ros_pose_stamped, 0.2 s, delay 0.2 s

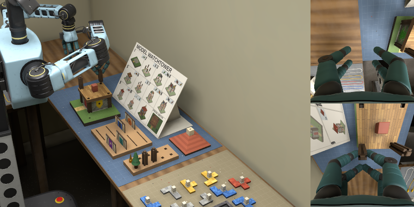R 415 157 162, -1 0 -100, -100 -5 1, 11, tips 19 -13 130, 19 14 131, -19 6 127, -19 -5 127. L 329 319 190, 0 0 -100, 5 -100 0, 50, tips 19 33 131, 19 -33 131, -19 -33 131, -19 33 131. Base. Camera -178 -1845 1305, 34 77 -54, 91 -41 0
right_pose: {position: {x: 0.4154, y: 0.1570, z: 0.1619}, orientation: {x: 0.723, y: -0.691, z: -0.004, w: 0.004}}
right_gripper: {position: 0.0113}
right_thumb: {thumb_x: 0.0186, thumb_y: -0.0133, thumb_z: 0.1299}
right_index: {index_x: 0.0186, index_y: 0.0142, index_z: 0.1308}
right_middle: {middle_x: -0.0186, middle_y: 0.0063, middle_z: 0.1273}
right_ring: {ring_x: -0.0186, ring_y: -0.0046, ring_z: 0.1271}
left_pose: {position: {x: 0.3292, y: 0.3194, z: 0.1898}, orientation: {x: 1.000, y: 0.024, z: -0.001, w: 0.001}}
left_gripper: {position: 0.0498}
left_thumb: {thumb_x: 0.0186, thumb_y: 0.0331, thumb_z: 0.1310}
left_index: {index_x: 0.0186, index_y: -0.0330, index_z: 0.1312}
left_middle: {middle_x: -0.0186, middle_y: -0.0331, middle_z: 0.1310}
left_ring: {ring_x: -0.0186, ring_y: 0.0330, ring_z: 0.1309}
base: {forward: 0.0000, left: 0.0000, turn_left: 0.000}

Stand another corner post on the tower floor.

right_pose: {position: {x: 0.4155, y: 0.1563, z: 0.1475}, orientation: {x: 0.723, y: -0.691, z: -0.011, w: 0.012}}
right_gripper: {position: 0.0000}
right_thumb: {thumb_x: 0.0186, thumb_y: -0.0001, thumb_z: 0.1239}
right_index: {index_x: 0.0186, index_y: -0.0107, index_z: 0.1179}
right_middle: {middle_x: -0.0186, middle_y: -0.0067, middle_z: 0.1203}
right_ring: {ring_x: -0.0186, ring_y: 0.0085, ring_z: 0.1200}
left_pose: {position: {x: 0.3293, y: 0.3195, z: 0.1897}, orientation: {x: 1.000, y: 0.024, z: -0.001, w: 0.000}}
left_gripper: {position: 0.0500}
left_thumb: {thumb_x: 0.0186, thumb_y: 0.0333, thumb_z: 0.1317}
left_index: {index_x: 0.0186, index_y: -0.0325, index_z: 0.1314}
left_middle: {middle_x: -0.0186, middle_y: -0.0324, middle_z: 0.1311}
left_ring: {ring_x: -0.0186, ring_y: 0.0325, ring_z: 0.1314}
base: {forward: 0.0000, left: -0.0001, turn_left: 0.000}
